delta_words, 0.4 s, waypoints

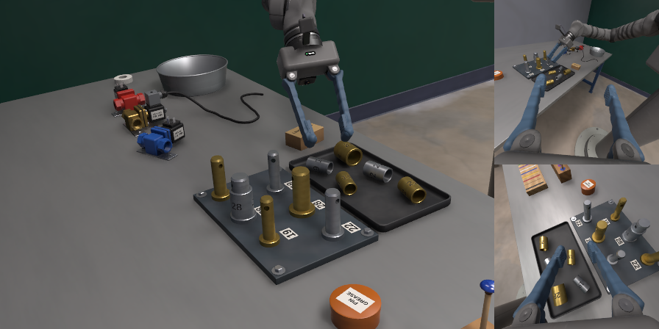R 105 371 819, 15 71 -69, -98 1 -21, 46. L 525 238 771, -85 24 46, 48 -1 88, 124. Camera 481, -4 45 89, 100 8 0

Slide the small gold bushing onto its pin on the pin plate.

R right 31 down 52 tipaway 5 cw 4 tipleft 1 L right 0
